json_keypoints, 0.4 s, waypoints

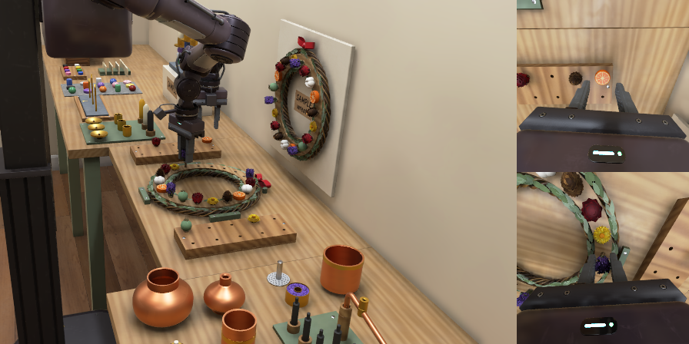R 316 127 57, 0 0 -100, -37 93 0, 24. L 436 305 87, 0 0 -100, 100 -8 0, 44. Base. Camera -73 -1307 664, 37 84 -40, 93 -37 7
{"right": {"points": [316.2, 126.7, 177.2, 324.0, 106.3, 57.2, 307.8, 146.7, 57.2]}, "left": {"points": [435.3, 305.3, 206.5, 467.7, 302.5, 86.7, 403.9, 307.5, 86.4]}, "base": [0.0, 0.0, 0.000]}

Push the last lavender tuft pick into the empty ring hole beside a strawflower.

{"right": {"points": [316.1, 127.1, 169.4, 316.6, 117.2, 49.4, 315.2, 137.1, 49.4]}, "left": {"points": [435.6, 305.1, 206.5, 467.7, 302.3, 86.6, 404.0, 307.6, 86.5]}, "base": [-0.5, -0.3, 0.000]}
